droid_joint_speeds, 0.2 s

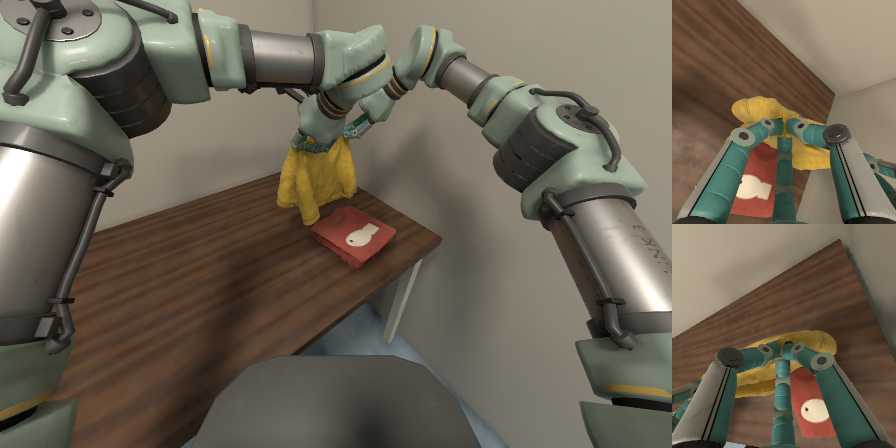R joints 107 13 -86 41 -84 78 -72, 734 -32 1096, 39 61 -69, -6 -72 -69, 1, tips 0 -12 145, 3 1 146, -9 3 144. L joints 124 4 -107 79 -141 120 43, 625 68 1097, 58 45 -68, 72 11 69, 3, tips 0 11 145, 6 -3 147, -9 -4 145. Torso joints 248. Base. Head 0 40. Camera 116 -7 1292, 76 0 -65, 0 -100 -1

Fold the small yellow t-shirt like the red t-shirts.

[0.01, -0.04, -0.01, -0.02, -0.01, 0.00, 0.02, 0.74, 0.000, 0.000, 0.000, 0.000, 0.000, 0.000, 0.000, 0.000, 0.000, 0.00, 0.05, 0.01, 0.05, 0.00, -0.01, 0.01, 0.73, 0.000, 0.000, 0.000, 0.000, 0.000, 0.000, 0.000, 0.000, 0.000, 0.000, 0.029, -0.065, -0.12, 0.00, 0.00]
